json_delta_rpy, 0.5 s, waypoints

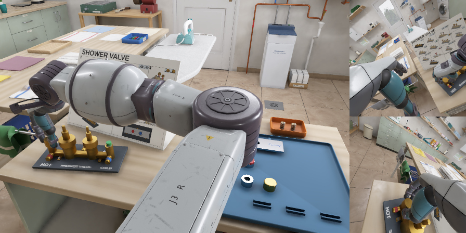R 726 191 72, 0 0 -100, 55 84 0, 30, tips 21 32 153, 34 83 155, 9 83 154. L 673 349 314, 0 0 -100, -100 0 0, 119, tips 21 14 152, 30 -130 154, 6 -130 154. Camera 165 -341 547, 84 19 -51, 22 -98 -1

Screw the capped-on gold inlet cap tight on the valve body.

{"right": {"position": {"x": -1.0, "y": -0.2, "z": 0.1}, "rotation": {"roll": 0.0, "pitch": -0.2, "yaw": -8.1}, "grip": 0.08, "thumb": {"thumb_x": 1.9, "thumb_y": 17.7, "thumb_z": -3.6}, "index": {"index_x": -1.1, "index_y": -11.5, "index_z": -2.0}, "middle": {"middle_x": -0.4, "middle_y": -9.7, "middle_z": -2.5}}, "left": {"position": {"x": 0.0, "y": 0.2, "z": 0.0}}}
